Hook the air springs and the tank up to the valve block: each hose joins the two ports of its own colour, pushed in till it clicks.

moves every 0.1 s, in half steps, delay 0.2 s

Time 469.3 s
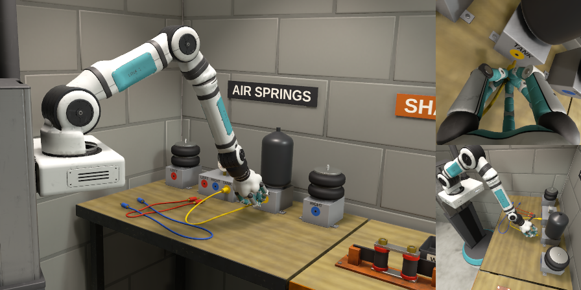C512 R541635653540575553561521424010t500487644i511496644m506509644r493513645l486492646e474501588

R504496509505492496500
R503496507
R504496505
R505498503
R505498503
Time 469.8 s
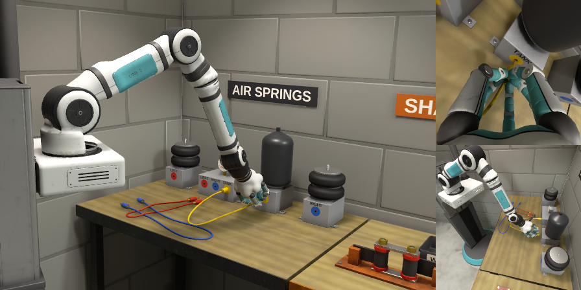C512 R541635656539572557566521428010t500487644i511496644m506509644r493513645l486492646e475502588

R504498505
R504498505
R504498505t500501499i497502498m498496497r503493497l506506496
Rt500502498i496502497m497495496r504492496l507506495
Rt500503498i495502496r504491495l508506494
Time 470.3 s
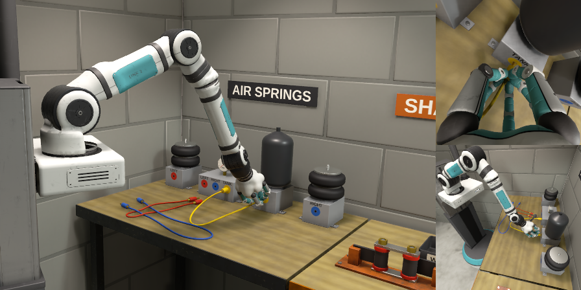C512 R543635657539572557566521428010t500487644i511496644m506509644r493513645l486492646e475503588

Ri495502497
Rm497495497
R502496504
R506494506
R510494511
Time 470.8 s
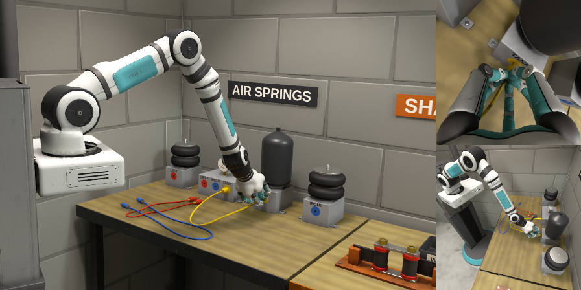C512 R543635657539572557566521428009t500488643i510496643m505508643r493513645l486492645e475504588

R511494513l508507496
R511490516
R515490521
R517490522r506492495
R513492517r506491495l510506494
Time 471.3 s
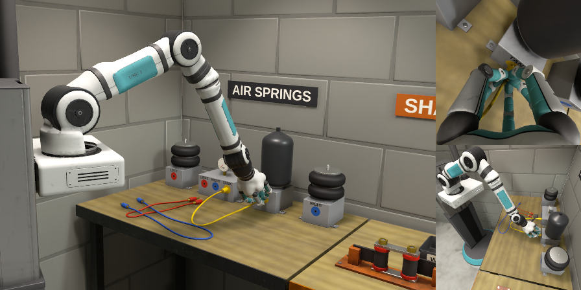C512 R544635659539573556565521427009t500488643i509496643m504508643r491513645l485492645e475504589

hold
hold
hold
R505494508
R502496501
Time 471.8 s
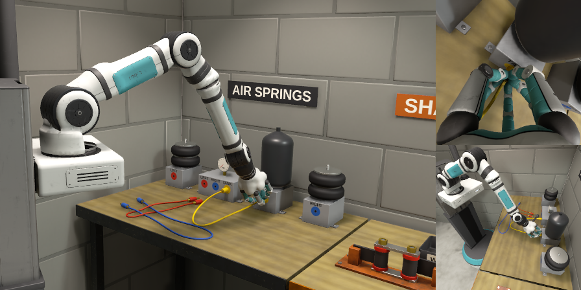C512 R545635660538573556566521427009t500488643i509497643m503508643r490513645l483492646e475505589

R498498496
R494498491t500499501i499501500m501498500r504494497l506505497
R494498491t500501499i496502498m499496497r505492495l508507495
Rt500501499i497501498m499497498r503493496l506506496
R494496494i495502497m497496497r503492496l507507496
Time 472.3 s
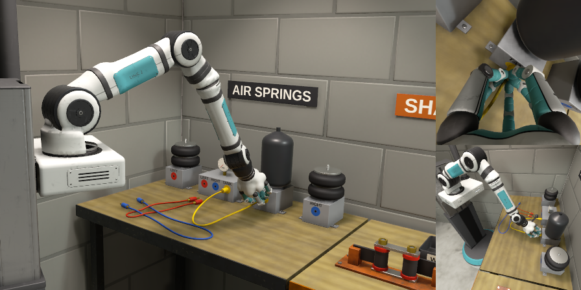C512 R544635659539572557566521428008t500488644i510496643m505508643r493513645l486491645e475504589

Rt500502499m497495497r503492495l507507495
Rr503492496l506506496
Rt500499501i499501500m500498500r500496498l503505498
Rt500499501
R498498496m500498499
Rt500501500i498501499r500495499
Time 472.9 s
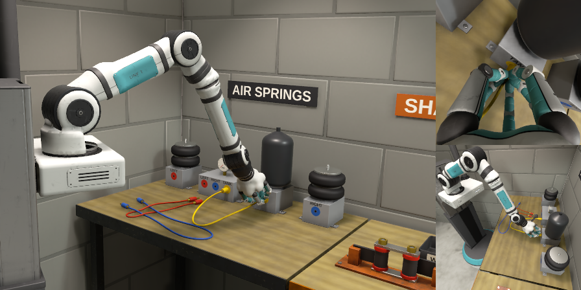C512 R544635659539572557566521428008t500487644i511496644m505508644r495512644l487492645e475504589

hold
Rt500499501i499501500m500499500r499497500l502505499
Ri500500501m501500501r498498500l501504500
R499498497t500498501i501500501m502501501r497499500l500503500
R501496498t500496501i504499501m505504502r495501501l498503500
Rt500494502i507498502m507507502r493504502l495502501
R499494497t500496502i505499502m505505502r494502502l496503501
R498492496t500495501i506498501m504506501r493505501l493502501
R497492493t500498500i502499500m501502500r496502500l495503500
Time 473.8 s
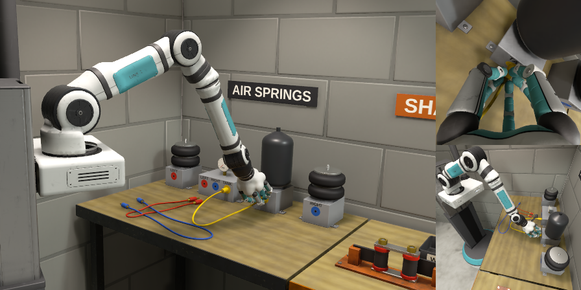C512 R544635659539572557566522428018t500482646i516495646m511513646r491514646l485492646e475504589

R496490491t500496500i505498500m502504500r496505500l492501500
R495484490t500499500i502500500m500501500r500501500l496501500
R491474488t500496500i504499500m502504500r499503500l495499500
R485466486t500498500i502500500m501502500r501500500l500499500
R462468500500506500500t500495500i505498500m503504500r498503500l498498500
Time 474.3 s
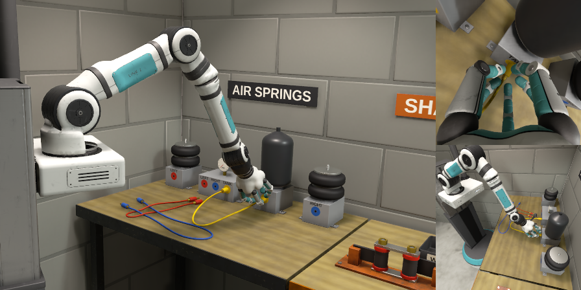C512 R543632657539572557566521428029t500478647i521493647m513517647r486519647l477494647e474502588

R439472519497510501500t500499500i502499500m501501500r500501500l500499500
R426484533497512501500t500496500i504498500m502503500r498503500l497498500
R424494536498512503500t500499500i501500500m501501500r499501500l499499500
R427500535498512503500t500497500i503499500m502503500r498503500l498499500
R429500536498512503500t500499500i501500500m501501500r499501500
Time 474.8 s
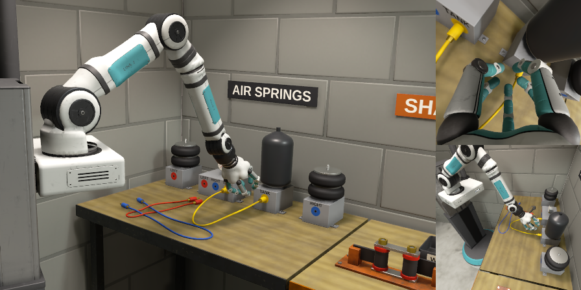C512 R529626661543573553560521423037t500474647i525492647m516521646r485521647l475492646e466493590

R429502536498512503500t500498500i502499500m501502500r499502500l498499500
R428502538498512503500
R426504537498510503500t500498500i502499500
R427504535498510503500m501501500r499501500l499500500
R427504535498512503500m501501500r499501500l499500500
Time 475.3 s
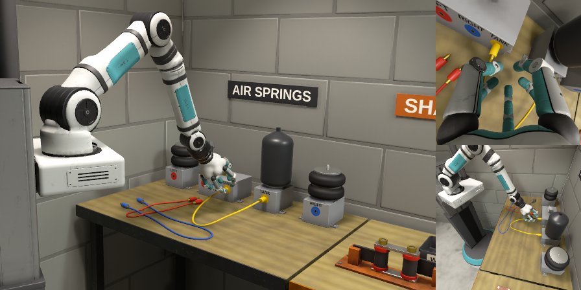C512 R509627672546576546551520416042t500471647i527491647m517523646r483523647l473491647e453491599

R426506537498512503500t500499500i501500500m501501500r499501500l498500500
R426512537498512503500
R426516537497512505500t500499500i501500500m501501500r499501500
R432520531497512505500t500499500
R442520526495510504500t500499500i501500500m501501500r499501500l499499500
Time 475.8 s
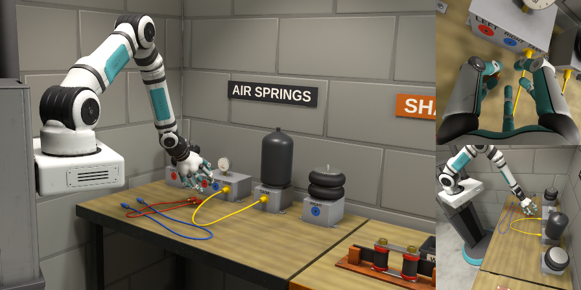C512 R489630683548578539541520411045t500469647i529491647m518524647r482525647l471491647e441493608

R458516519496506502500t500499500
R472510511499504502500
R486504503
R496500500
hold
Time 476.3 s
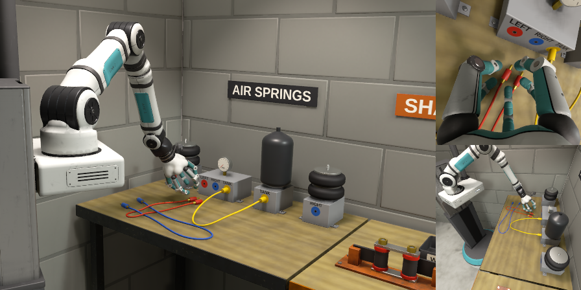C512 R477635689549581534534518408047t500468647i530490647m519525647r481526647l470490647e432498614

hold
R511518490500502500500t500502500i498501500m499499500r501498500l502501500
R518538485501502503500t500505500i495502500m497496500r503496500l505502500
R516540489t500505500
R506530494t500505500i494501500m497496500r503496500l505502500
R498520496t500505500i495501500m497496500r503496500l505502500
